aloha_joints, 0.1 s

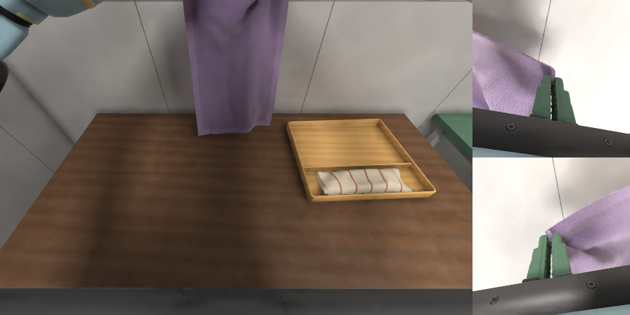R joints 131 19 -85 72 50 -67 -31, 732 -103 504, 91 1 -41, -41 -1 -91, 5. L joints 123 17 -70 71 41 -74 -37, 734 105 506, 91 0 -42, 42 1 91, 4. Torso joints 449. Base. Head 0 50. Camera 166 0 559, 64 0 -77, 0 -100 0
[2.145, 0.295, -1.225, 1.240, 0.722, -1.293, -0.653, 0.03, 2.289, 0.333, -1.489, 1.262, 0.880, -1.176, -0.545, 0.04, 0.449, 0.000, 0.000, 0.000, 0.001, 0.873]

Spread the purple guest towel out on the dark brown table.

[2.091, 0.358, -1.225, 1.398, 0.735, -1.373, -0.598, 0.00, 2.256, 0.393, -1.489, 1.412, 0.885, -1.248, -0.479, 0.00, 0.449, 0.000, 0.000, 0.000, 0.000, 0.873]
